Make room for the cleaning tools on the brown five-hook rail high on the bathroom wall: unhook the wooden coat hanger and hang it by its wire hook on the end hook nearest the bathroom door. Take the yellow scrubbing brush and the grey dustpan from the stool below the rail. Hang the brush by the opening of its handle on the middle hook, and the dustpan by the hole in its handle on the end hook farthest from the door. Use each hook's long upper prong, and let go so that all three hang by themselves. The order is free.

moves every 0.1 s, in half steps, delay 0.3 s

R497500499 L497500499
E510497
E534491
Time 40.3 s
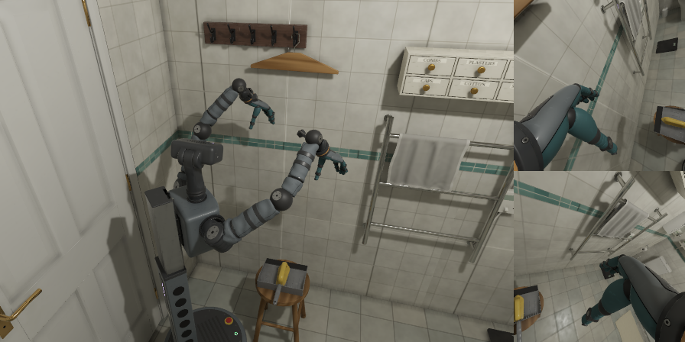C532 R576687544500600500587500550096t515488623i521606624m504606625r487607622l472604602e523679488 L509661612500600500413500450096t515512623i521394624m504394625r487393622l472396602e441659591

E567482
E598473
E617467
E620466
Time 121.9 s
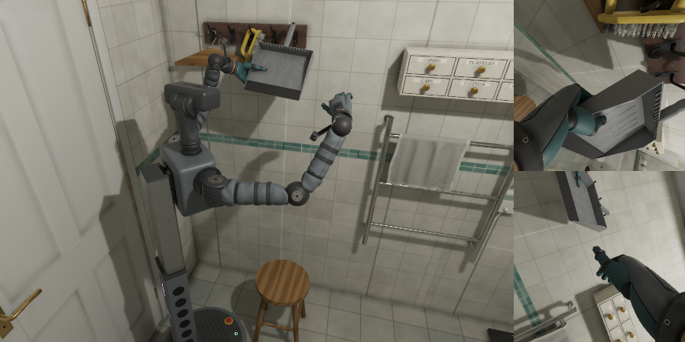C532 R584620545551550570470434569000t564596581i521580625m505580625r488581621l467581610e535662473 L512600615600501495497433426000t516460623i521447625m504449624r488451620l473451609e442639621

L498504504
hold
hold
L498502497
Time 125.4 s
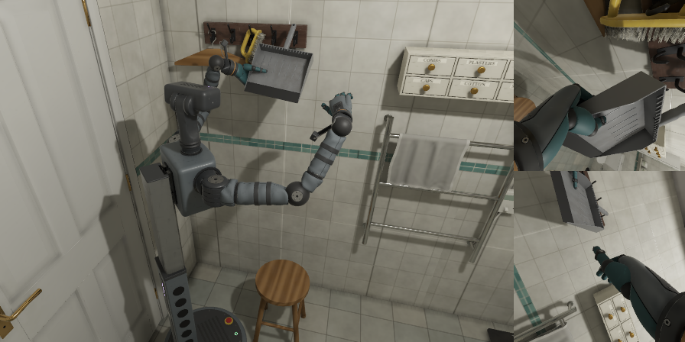C532 R584620545551550570470434569000t564596581i521580625m505580625r488581621l467581610e535662473 L512603619600501496498433426000t515460623i521447625m503449624r488450620l473451609e440642623

L498494504
L498494504
L495496503
Lt499468483i497527484m501507496l502502499
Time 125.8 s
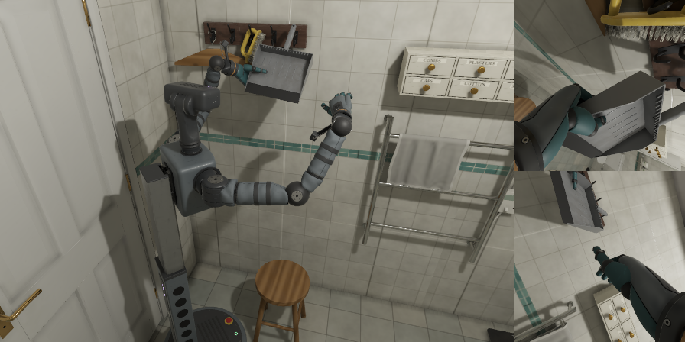C532 R584620545551550570470434569000t564596581i521580625m505580625r488581621l467581610e535662473 L512603619600501496498433426000t515460623i521447625m503449624r488450620l473451609e441643623

L496498498
L497500495
L499500494
L499498498
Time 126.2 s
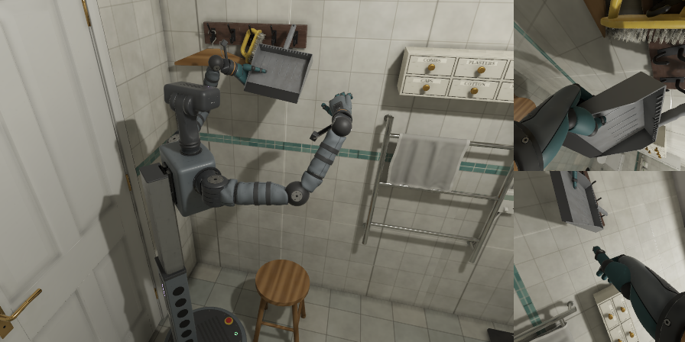C532 R584620545551550570470434569000t564596581i521580625m505580625r488581621l467581610e535662473 L511603619600501496498433426000t515460623i521447625m503449624r488450620l473451609e440643623

hold
L497496502
L498498501l500501499
hold
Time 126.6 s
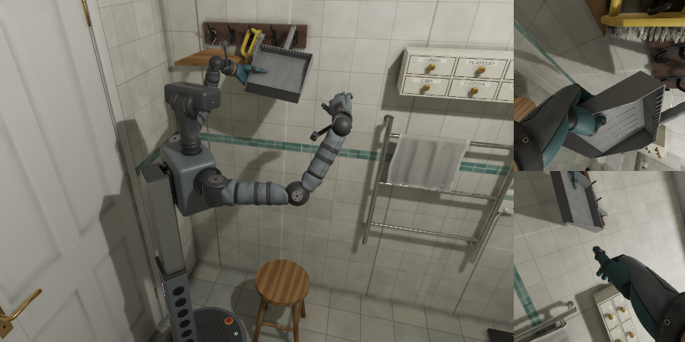C532 R584620545551550570470434569000t564596581i521580625m505580625r488581621l467581610e535662473 L512603619600501496498433426000t515460623i521447625m504449624r488451620l474451608e440643623

hold
L502506503
L505516509
L508520509498498497500
